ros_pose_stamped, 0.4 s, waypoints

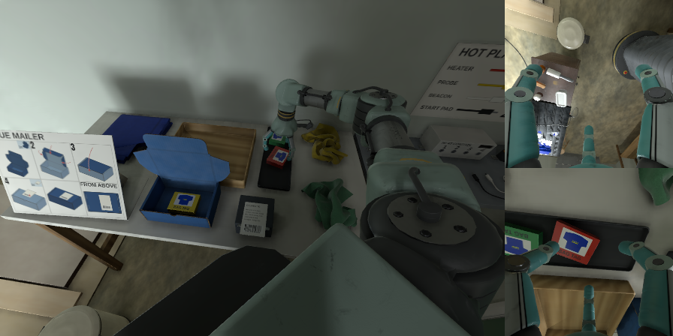R 504 -516 103, -1 1 -100, -33 94 1, 99, tips 0 -57 146, 50 29 147, -50 29 147. L 385 453 358, 0 0 -100, 0 -100 0, 142, tips 0 82 147, 71 -41 147, -71 -41 147. Base. Head -38 49. Camera 87 -48 690, 52 -40 -75, -61 -79 0
right_pose: {position: {x: 0.5039, y: -0.5162, z: 0.1030}, orientation: {x: 0.168, y: -0.986, z: -0.007, w: 0.002}}
right_gripper: {position: 0.0990}
right_thumb: {thumb_x: 0.0000, thumb_y: -0.0573, thumb_z: 0.1464}
right_index: {index_x: 0.0498, index_y: 0.0291, index_z: 0.1467}
right_middle: {middle_x: -0.0498, middle_y: 0.0288, middle_z: 0.1467}
left_pose: {position: {x: 0.3853, y: 0.4528, z: 0.3578}, orientation: {x: 1.000, y: 0.000, z: -0.001, w: 0.000}}
left_gripper: {position: 0.1421}
left_thumb: {thumb_x: 0.0000, thumb_y: 0.0820, thumb_z: 0.1466}
left_index: {index_x: 0.0711, index_y: -0.0410, index_z: 0.1465}
left_middle: {middle_x: -0.0711, middle_y: -0.0410, middle_z: 0.1465}
base: {forward: 0.0000, left: 0.0000, turn_left: 0.000}
head: {pan: -0.657, tilt: 0.852}

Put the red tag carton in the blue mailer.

right_pose: {position: {x: 0.5284, y: -0.5393, z: 0.0666}, orientation: {x: 0.208, y: -0.978, z: 0.002, w: 0.001}}
right_gripper: {position: 0.0995}
right_thumb: {thumb_x: 0.0000, thumb_y: -0.0574, thumb_z: 0.1464}
right_index: {index_x: 0.0499, index_y: 0.0289, index_z: 0.1467}
right_middle: {middle_x: -0.0509, middle_y: 0.0282, middle_z: 0.1465}
left_pose: {position: {x: 0.3854, y: 0.4529, z: 0.3576}, orientation: {x: 1.000, y: 0.000, z: 0.000, w: 0.001}}
base: {forward: 0.0002, left: 0.0000, turn_left: 0.001}
